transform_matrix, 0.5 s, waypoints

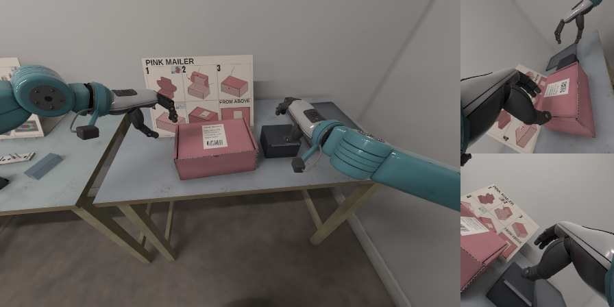R 564 -197 193, 63 10 -77, 76 13 64, 60, tips 15 9 125, 21 84 126, 4 84 126. L 573 129 207, 21 -27 -94, -59 73 -34, 47, tips 15 -16 124, 21 -78 125, 4 -78 125. Base. Head -6 46. Camera 178 -8 492, 69 -7 -72, -10 -99 0
right matrix: -0.163 0.758 0.631 0.564 0.987 0.128 0.101 -0.197 -0.004 0.639 -0.769 0.193; gripper: 0.060; thumb: 0.015 0.009 0.125; index: 0.021 0.084 0.126; middle: 0.004 0.084 0.126
left matrix: -0.778 -0.592 0.208 0.573 -0.628 0.731 -0.266 0.129 0.005 -0.338 -0.941 0.207; gripper: 0.047; thumb: 0.015 -0.016 0.124; index: 0.021 -0.078 0.125; middle: 0.004 -0.078 0.125
base: 0.000 0.000 0.000
head: -0.101 0.799

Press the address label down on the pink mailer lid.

right matrix: -0.164 0.758 0.631 0.564 0.987 0.128 0.102 -0.197 -0.004 0.639 -0.769 0.192
left matrix: -0.777 -0.593 0.210 0.611 -0.629 0.730 -0.267 0.088 0.005 -0.339 -0.941 0.189; gripper: 0.031; thumb: 0.015 -0.023 0.124; index: 0.021 -0.068 0.125; middle: 0.004 -0.068 0.125
